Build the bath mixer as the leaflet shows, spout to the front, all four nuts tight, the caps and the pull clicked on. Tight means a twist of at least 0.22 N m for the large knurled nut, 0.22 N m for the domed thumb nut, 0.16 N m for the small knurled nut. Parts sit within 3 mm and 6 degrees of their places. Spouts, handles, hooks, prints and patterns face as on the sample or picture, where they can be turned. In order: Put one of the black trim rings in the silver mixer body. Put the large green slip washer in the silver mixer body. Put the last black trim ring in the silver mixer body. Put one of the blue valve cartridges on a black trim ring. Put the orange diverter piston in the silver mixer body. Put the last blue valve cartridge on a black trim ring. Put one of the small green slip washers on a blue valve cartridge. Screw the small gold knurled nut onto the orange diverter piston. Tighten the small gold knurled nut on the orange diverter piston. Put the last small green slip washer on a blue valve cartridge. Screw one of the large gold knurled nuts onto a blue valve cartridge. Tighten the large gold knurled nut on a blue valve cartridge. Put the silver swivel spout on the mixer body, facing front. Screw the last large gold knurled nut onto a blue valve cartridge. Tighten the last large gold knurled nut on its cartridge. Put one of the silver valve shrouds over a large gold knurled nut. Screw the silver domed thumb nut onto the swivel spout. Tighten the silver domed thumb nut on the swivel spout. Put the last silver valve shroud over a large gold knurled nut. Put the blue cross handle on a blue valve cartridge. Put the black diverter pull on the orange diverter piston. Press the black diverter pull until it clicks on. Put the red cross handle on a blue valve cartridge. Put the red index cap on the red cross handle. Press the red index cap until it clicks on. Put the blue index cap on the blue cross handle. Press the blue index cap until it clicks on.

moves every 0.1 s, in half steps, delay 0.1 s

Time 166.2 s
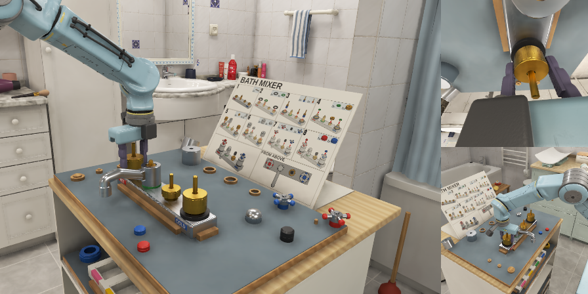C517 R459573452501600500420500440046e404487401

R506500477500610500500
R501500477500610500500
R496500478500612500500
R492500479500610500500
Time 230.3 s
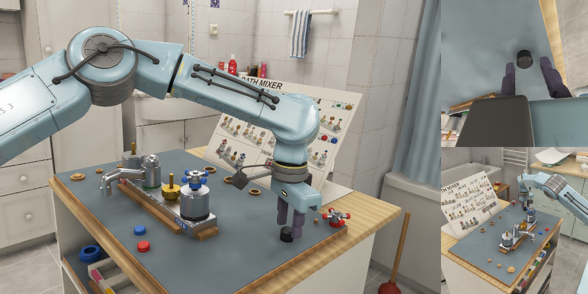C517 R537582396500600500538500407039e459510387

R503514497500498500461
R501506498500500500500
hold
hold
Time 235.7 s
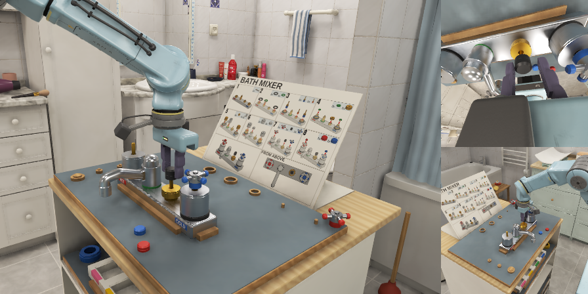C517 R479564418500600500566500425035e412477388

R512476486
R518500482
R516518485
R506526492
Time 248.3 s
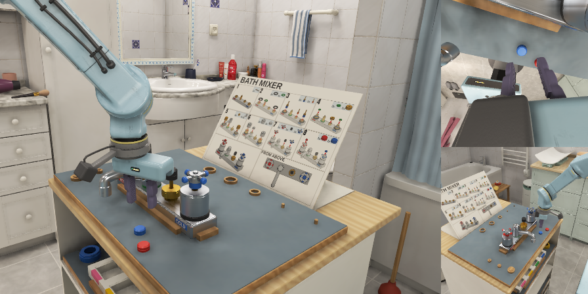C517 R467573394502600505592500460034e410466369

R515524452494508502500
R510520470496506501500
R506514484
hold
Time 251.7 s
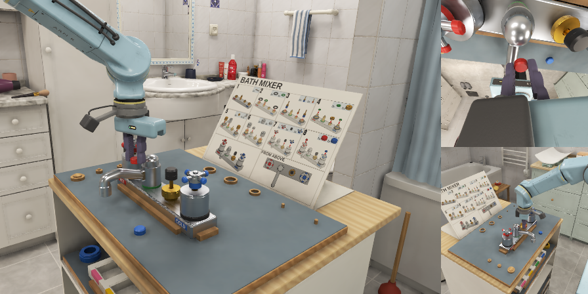C517 R458561427501600499588499453020e401471382

R476468582e491520532
R480478566e494520529
R482484553e495518525
R489492534
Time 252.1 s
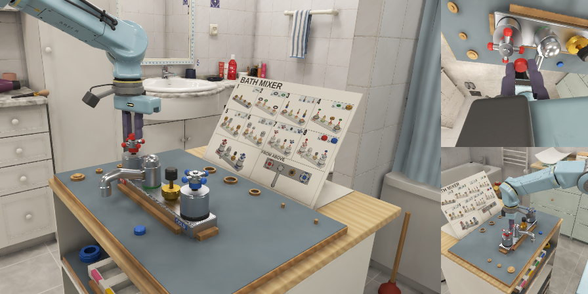C517 R453553446501600499588499453020e398476390

R496498520
hold
R501502502
hold
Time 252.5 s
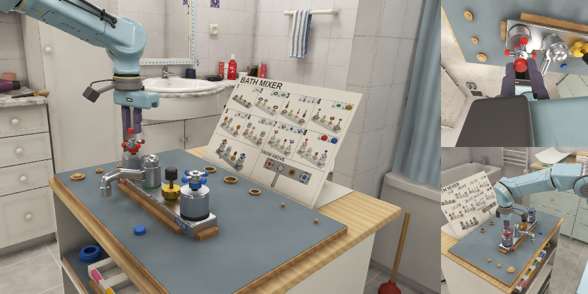C517 R452553450500600500588499453020e398478392

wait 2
R502502499
R502506499
R501514498
R499518498
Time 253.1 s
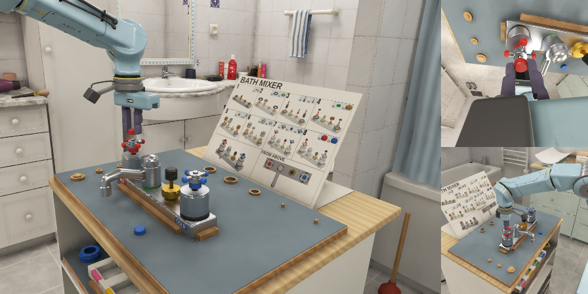C517 R452553449500600500588499453020e399478392

R500516500
R500512500
R500508500
hold
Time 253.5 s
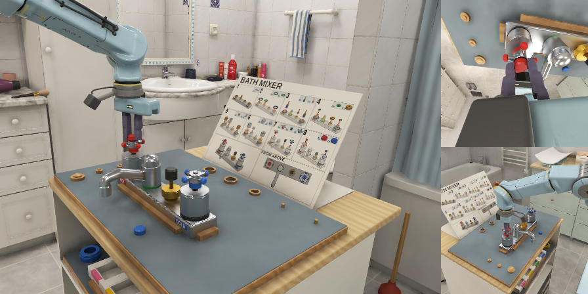C517 R452557449500600500588500453020e399478393

hold
R500504500500500500511
R500504500500502500500
hold
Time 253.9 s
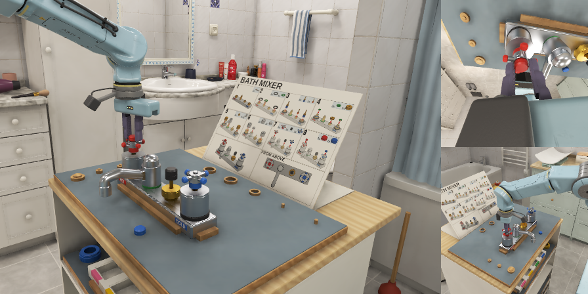C517 R452557449501600500588499453027e399478393

hold
hold
hold
R498486501
R500474500
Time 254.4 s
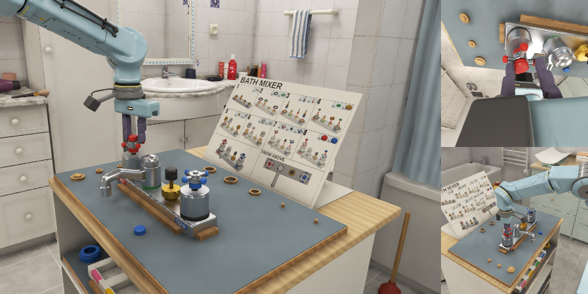C517 R452557449500600500588500452031e399478393

R511476495
R520486490
R518502490
R509518495
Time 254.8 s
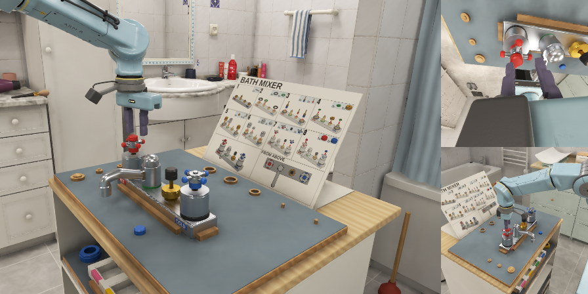C517 R454553448501600500588499452031e400477391

R506526498
R502526499
R502530499
R502536499
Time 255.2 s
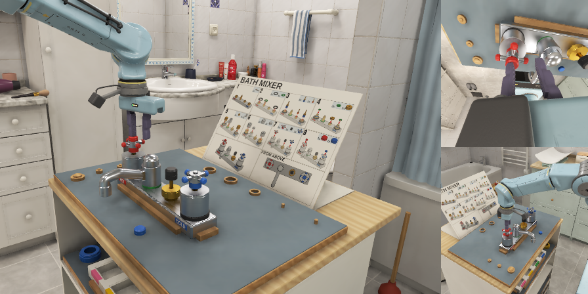C517 R455555448501600501588500452031e401478392

hold
hold
hold
R501512496
R503492489496502499503
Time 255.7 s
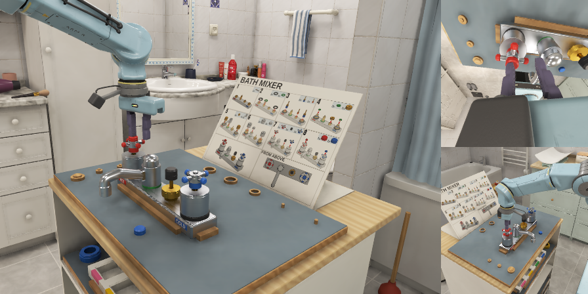C517 R455555448500600502588500452031e401478392

R509494466498506499500
R513506444500510500500e493480477
R517524424500514500500
R519534411500516500500
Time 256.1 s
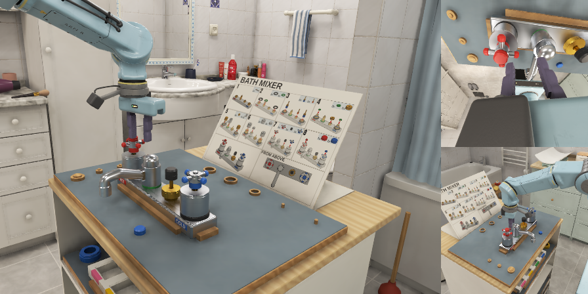C517 R457555441500600500586500448034e400475388

R524540405500518500500
R524542405500518500500
R523542408500518500500
R523542408498518501500
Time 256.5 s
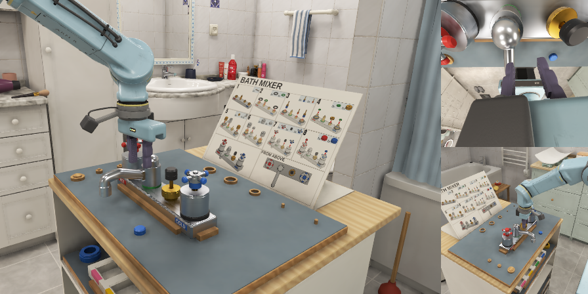C517 R461564421500600500578500438034e402471381

R519542417498516499500
R516542428499514498500e518502497
R513538444500510500500e518506503
R511534459500508500500
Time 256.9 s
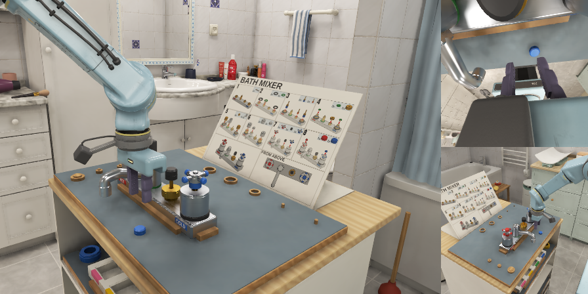C517 R466573402501600500570500428034e406470378

R506526477
R502518491500502500500
R501510498
hold
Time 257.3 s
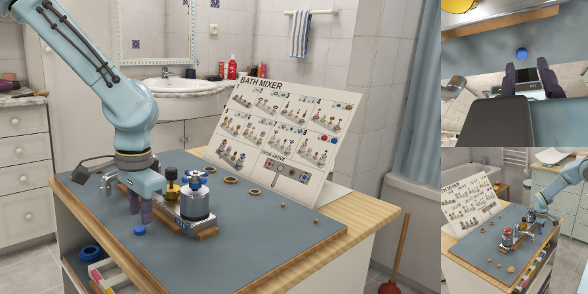C517 R467579396500600500567500426034e410471379

hold
hold
hold
R500504500
R500510500
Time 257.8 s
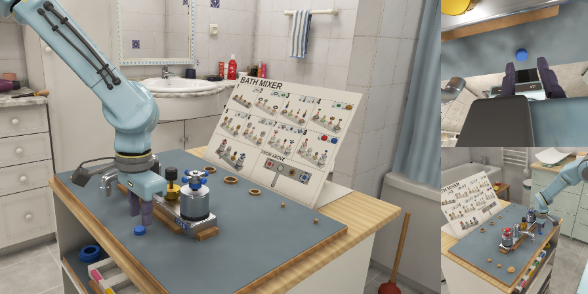C517 R467579396500600500567500426034e410471380

R500516500
R500518500
R500520500
R500522500
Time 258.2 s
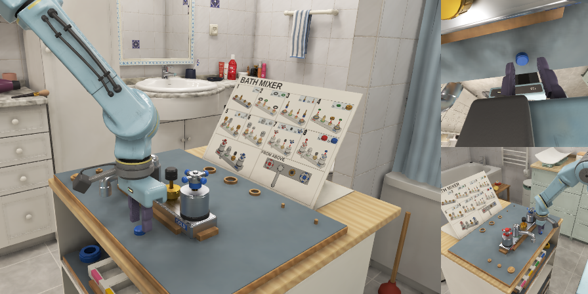C517 R467583396500600500567500426034e412473381

R501518498
R501510498500498500466
R502504499
R502502499500502500500
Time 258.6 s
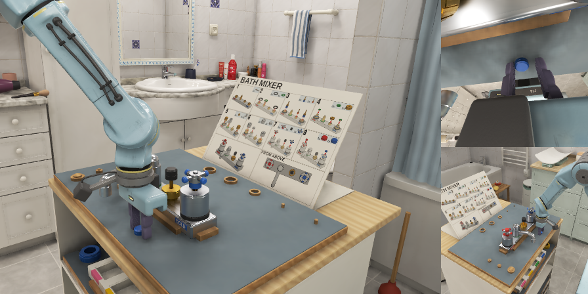C517 R467586396500600500568500426027e414474383

hold
R500500500
hold
hold
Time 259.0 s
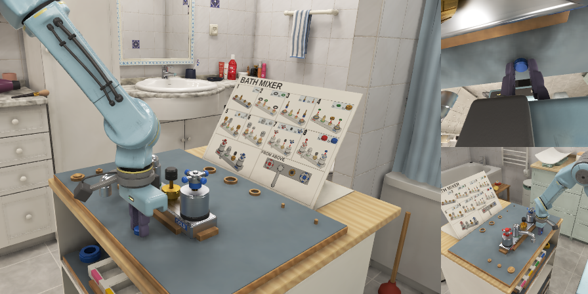C517 R467586396500600500567500425021e414474383

R500488500
R500472500
R504446501
R509426503
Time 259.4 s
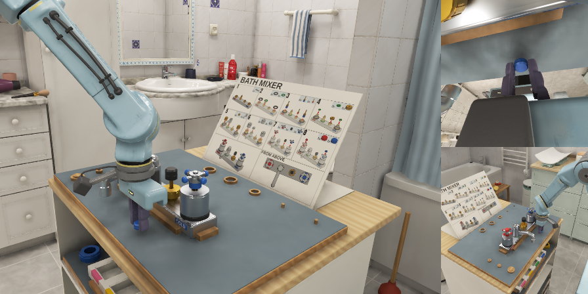C517 R468582396500600500567500426021e412473381

R518416505500504500500
R527418507498506501500e484486480
R536432508498506501500
R539448511500508500500
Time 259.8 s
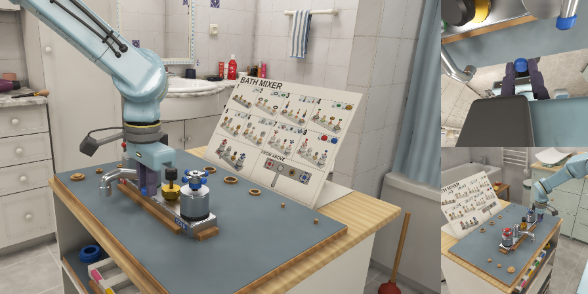C517 R472564397500600500565499424021e408468375

R538466509500508500500
R531478507500506500500
R525486507500504500500
R523490506500504500500
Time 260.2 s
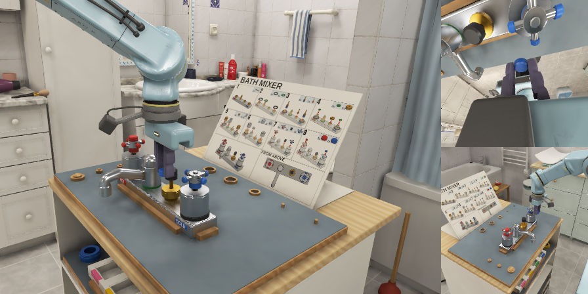C517 R480557399500600499560499420021e410469375

R534486509500506500500
R545482512500508500500
R546484514502510499500
R541488511502508499500
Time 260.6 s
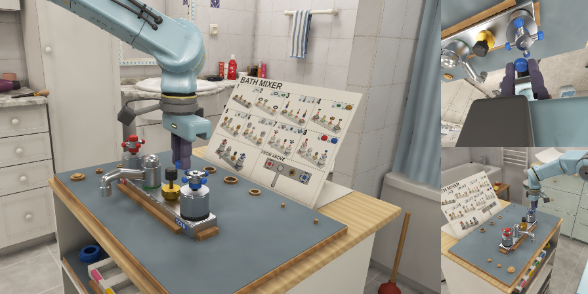C517 R488553401500600499556499417021e414472378

R529494506500506500500
R516502504
R507502502
hold
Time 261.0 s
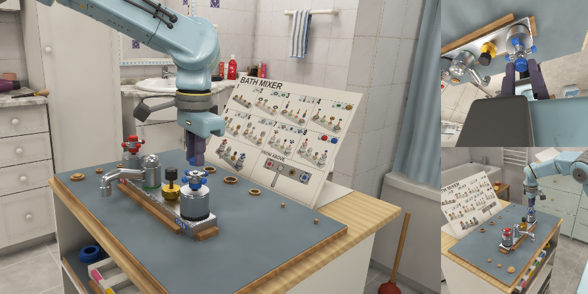C517 R493553402500600500553499415021e419474381

hold
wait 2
R500504500
R500508500
R500514500
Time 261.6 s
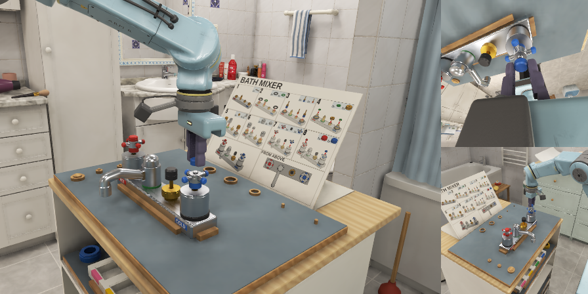C517 R493553402500600500553499415021e419475381

R500518500
R500518500
R500514500
hold
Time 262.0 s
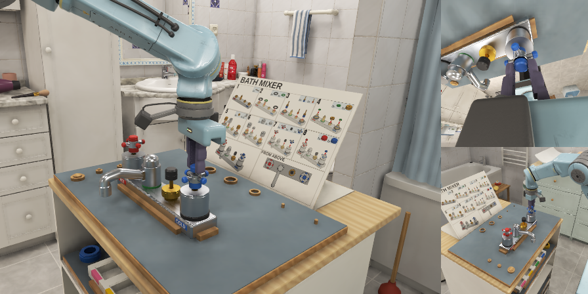C517 R493556402500600500553499415021e420476382

hold
hold
R500500500500500500511
R500500500500502500500
hold
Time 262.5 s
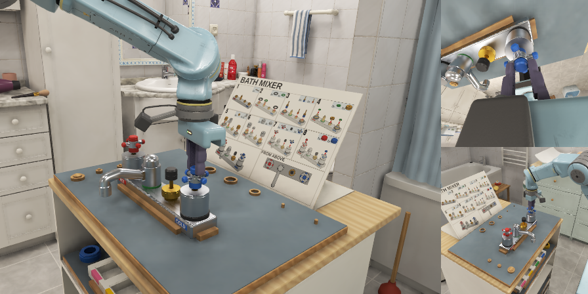C517 R493557402500600500553499415023e420476382

hold
R498488501e494498502
R500476500e491496498
R507476489
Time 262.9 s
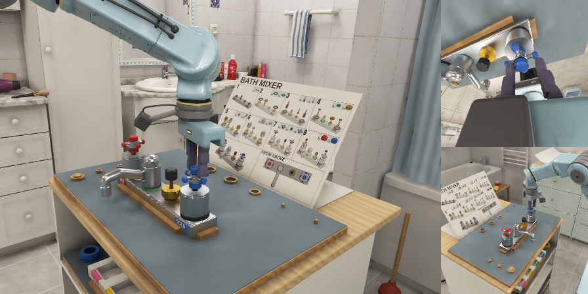C517 R493556402500600500552499415032e419476382

R513488480
R511504482
R506518492
R503526497
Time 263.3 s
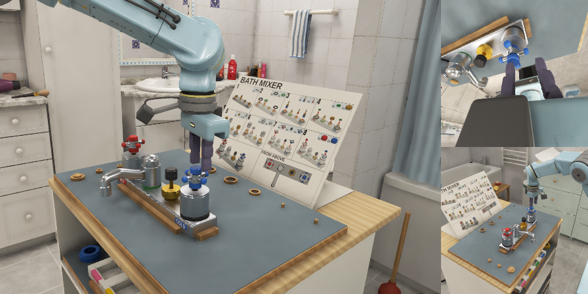C517 R495553399500600500552499415032e420475381

R501526498
R499530498
R500536500
hold
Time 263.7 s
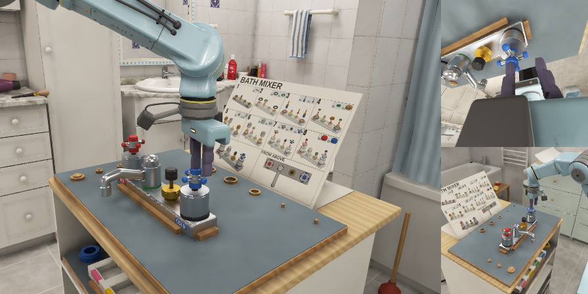C517 R495555399501600501553500415032e421475381

hold
hold
R499506498
R497474497
R486440489
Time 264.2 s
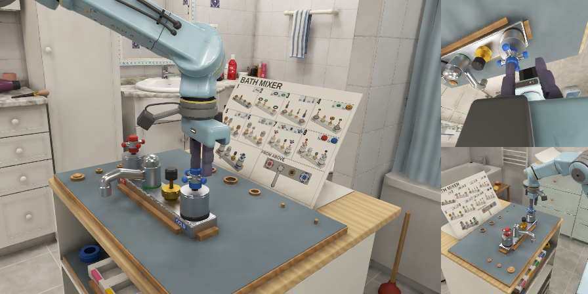C517 R495555399500600500553500415032e421475380

R474424483
R469428480e462466463
R469438480e464472465
R471450481
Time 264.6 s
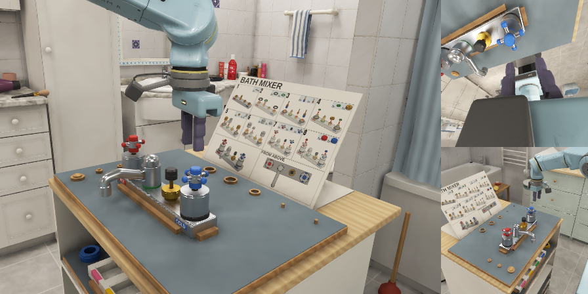C517 R491541396501600500552499415032e414469373

R476464484
R485482490
R490494495
R495500497
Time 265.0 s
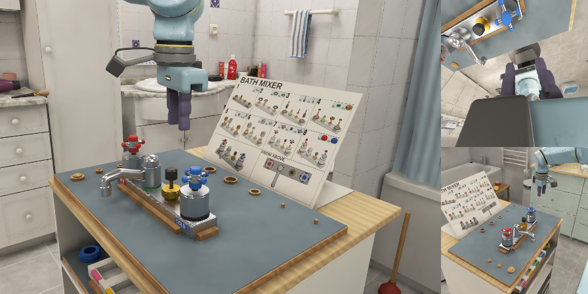C517 R486533392501600500552499415032e409465367

hold
hold
hold
hold
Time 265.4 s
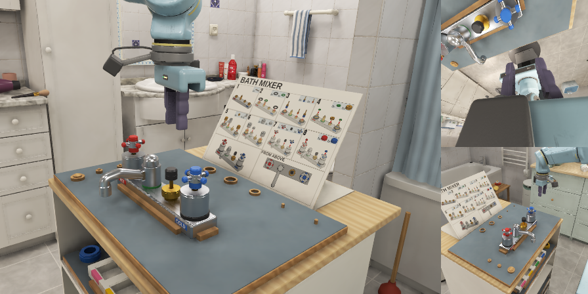C517 R485532392501600500552499415032e409465366

hold
hold
hold
hold
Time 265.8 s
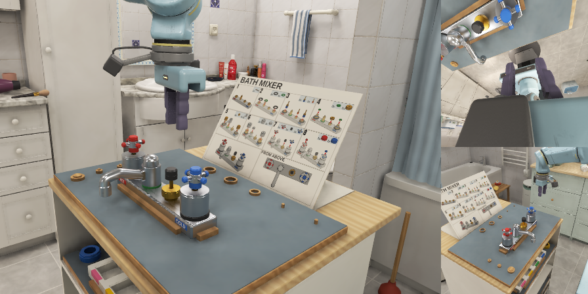C517 R485533392501600500552499415032e409465366

hold
hold
hold
hold
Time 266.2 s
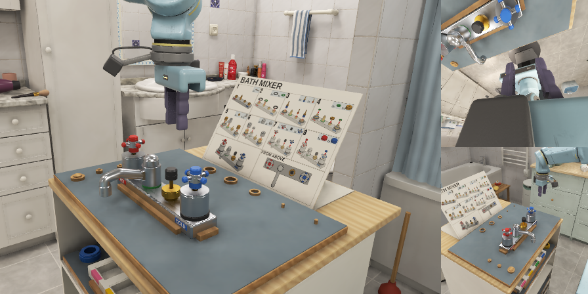C517 R485533392501600500552499415032e409465366

done
